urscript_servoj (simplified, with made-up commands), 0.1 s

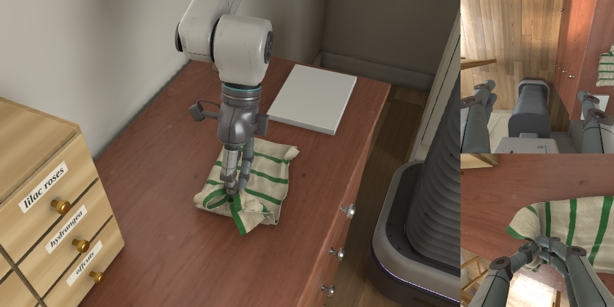R joints -34 106 39 90 -80 58 2, 637 -469 72, 35 5 -93, -92 -14 -36, 0, tips 0 -5 146, 12 8 147, -12 8 147. L joints 155 6 -108 78 141 -92 154, 563 -35 359, 0 0 -100, 0 -100 0, 126, tips 0 75 145, 12 -74 147, -12 -74 147. Torso joints 151. Camera 1054 -233 634, -61 -35 -71, -45 89 -4
right: servoj([-0.5889, 1.8558, 0.6784, 1.5715, -1.3969, 1.0204, 0.0319])
right: rq_move(255)
right: set_thumb([0.000, -0.005, 0.146])
right: set_index([0.012, 0.008, 0.147])
right: set_middle([-0.012, 0.008, 0.147])
left: servoj([2.7018, 0.1050, -1.8917, 1.3542, 2.4538, -1.6112, 2.6919])
left: rq_move(0)
left: set_thumb([0.000, 0.075, 0.145])
left: set_index([0.012, -0.074, 0.147])
left: set_middle([-0.012, -0.074, 0.147])
set_torso([0.151])

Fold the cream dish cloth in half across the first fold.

right: servoj([-0.4462, 1.5999, 0.6638, 1.7612, -1.5882, 1.0575, 0.0625])
right: set_thumb([0.000, 0.006, 0.141])
right: set_index([0.012, 0.000, 0.143])
right: set_middle([-0.012, -0.001, 0.143])
left: servoj([2.7001, 0.1046, -1.8926, 1.3527, 2.4525, -1.6111, 2.6906])
